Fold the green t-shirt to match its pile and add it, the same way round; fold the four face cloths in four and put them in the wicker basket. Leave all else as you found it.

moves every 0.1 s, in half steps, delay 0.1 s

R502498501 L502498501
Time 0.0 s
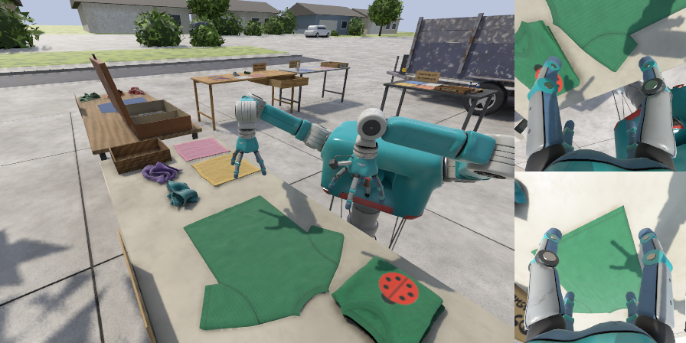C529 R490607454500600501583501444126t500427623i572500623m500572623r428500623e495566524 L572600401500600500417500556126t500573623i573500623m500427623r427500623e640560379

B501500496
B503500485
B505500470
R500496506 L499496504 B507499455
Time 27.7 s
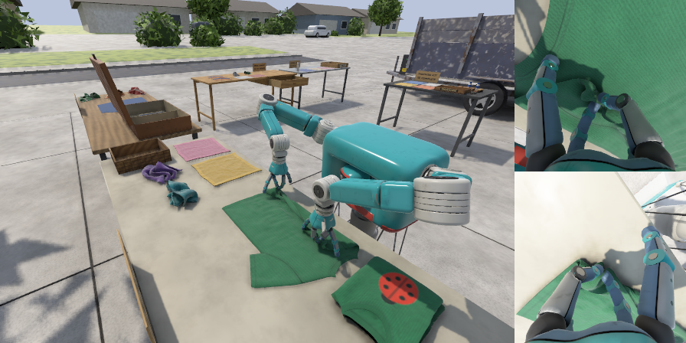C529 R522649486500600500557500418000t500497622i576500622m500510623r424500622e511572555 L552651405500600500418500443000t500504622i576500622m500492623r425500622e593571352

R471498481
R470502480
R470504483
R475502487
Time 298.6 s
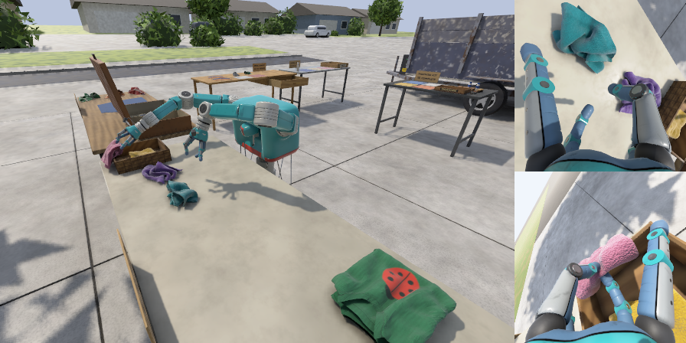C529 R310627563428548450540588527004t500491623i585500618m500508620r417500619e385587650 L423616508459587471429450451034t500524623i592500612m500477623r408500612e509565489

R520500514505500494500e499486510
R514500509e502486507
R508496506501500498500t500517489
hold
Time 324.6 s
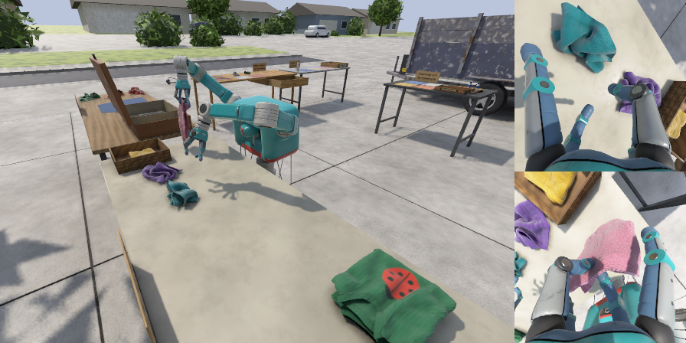C529 R392583612494600495582508556004t500481622i575500622m500498622r419500620e401550684 L423616508459587471429450451034t500524623i592500612m500477623r408500612e509566489

hold
hold
hold
hold
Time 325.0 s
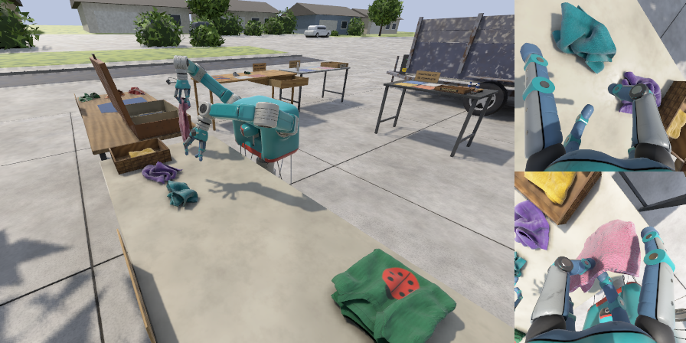C529 R392583612494600495582508556004t500481622i575500622m500498622r419500620e401550684 L423616508459587471429450451034t500524623i592500612m500477623r408500612e509566489

hold
hold
hold
hold
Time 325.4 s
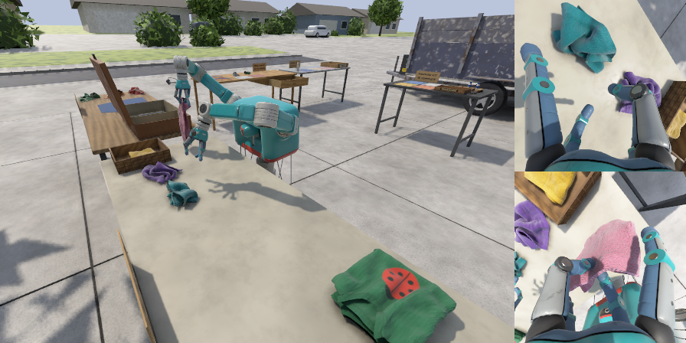C529 R392583612494600495582508556004t500481622i575500622m500498622r419500620e401550684 L423616508459587471429450451034t500524623i592500612m500477623r408500612e509566489

hold
hold
hold
hold
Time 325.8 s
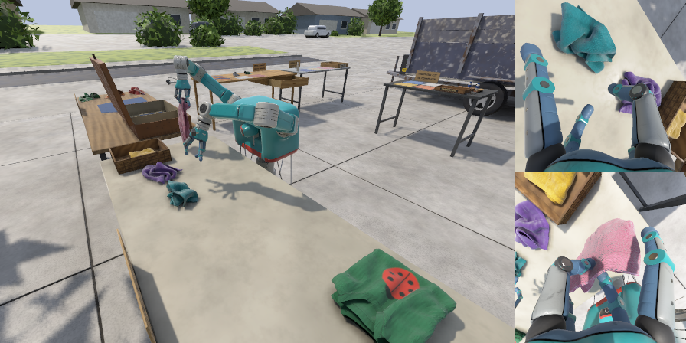C529 R392583612494600495582508556004t500481622i575500622m500498622r419500620e401550684 L423616508459587471429450451034t500524623i592500612m500477623r408500612e509566489

hold
hold
hold
hold
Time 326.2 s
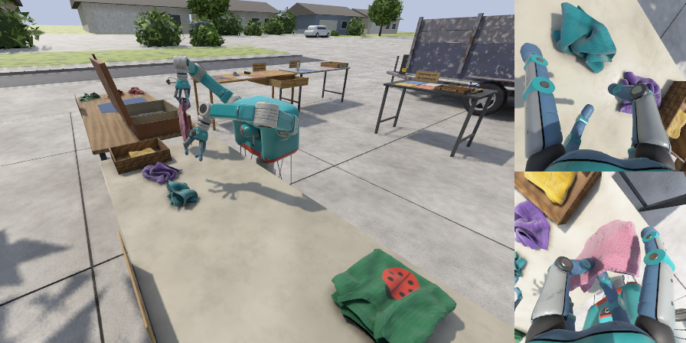C529 R392583612494600495582508556004t500481622i575500622m500498622r419500620e401550684 L423616508459587471429450451034t500524623i592500612m500477623r408500612e509566489

hold
hold
hold
hold
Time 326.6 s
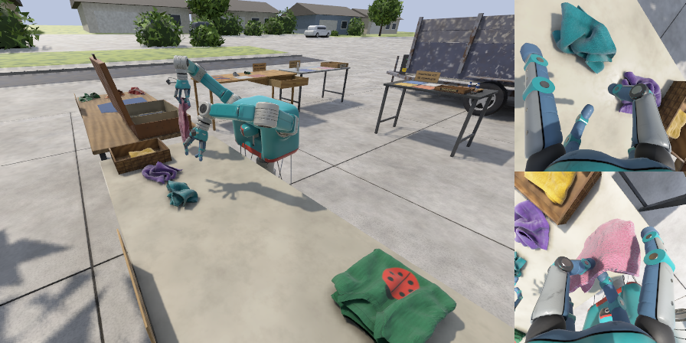C529 R392583612494600495582508556004t500481622i575500622m500498622r419500620e401550684 L423616508459587471429450451034t500524623i592500612m500477623r408500612e509566489

hold
hold
hold
hold
hold
